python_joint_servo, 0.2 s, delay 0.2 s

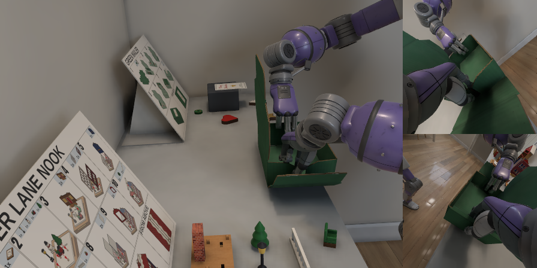R joints 78 44 -63 92 86 -69 -51, 488 -137 819, 0 -12 -99, 4 99 -12, 4, tips 16 41 124, 24 60 125, 6 60 122, -10 44 55. L joints 62 33 -40 90 74 -66 -63, 522 88 813, 22 -6 -97, -3 100 -7, 3, tips 12 -38 124, 24 -54 126, 3 -57 125, -10 -43 56. Torso joints 422. Base. Camera 707 864 1273, 2 -92 -40, -100 1 -7
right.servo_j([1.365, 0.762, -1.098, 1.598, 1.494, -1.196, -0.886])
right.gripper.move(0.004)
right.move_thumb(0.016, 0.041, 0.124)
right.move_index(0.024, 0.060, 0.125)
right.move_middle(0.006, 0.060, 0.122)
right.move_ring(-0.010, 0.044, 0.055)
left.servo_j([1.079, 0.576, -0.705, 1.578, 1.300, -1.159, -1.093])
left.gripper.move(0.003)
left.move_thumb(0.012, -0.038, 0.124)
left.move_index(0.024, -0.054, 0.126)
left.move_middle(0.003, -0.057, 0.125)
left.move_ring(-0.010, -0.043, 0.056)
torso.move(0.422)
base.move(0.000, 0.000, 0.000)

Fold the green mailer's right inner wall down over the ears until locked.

right.servo_j([1.357, 0.760, -1.100, 1.583, 1.495, -1.190, -0.893])
right.gripper.move(0.000)
right.move_thumb(0.017, 0.060, 0.116)
right.move_index(0.023, 0.057, 0.124)
right.move_middle(0.006, 0.050, 0.118)
right.move_ring(-0.010, 0.043, 0.055)
left.servo_j([1.078, 0.580, -0.701, 1.590, 1.291, -1.155, -1.080])
left.gripper.move(0.044)
left.move_thumb(0.014, -0.016, 0.125)
left.move_index(0.024, -0.078, 0.126)
left.move_middle(0.005, -0.080, 0.126)
left.move_ring(-0.010, -0.040, 0.065)
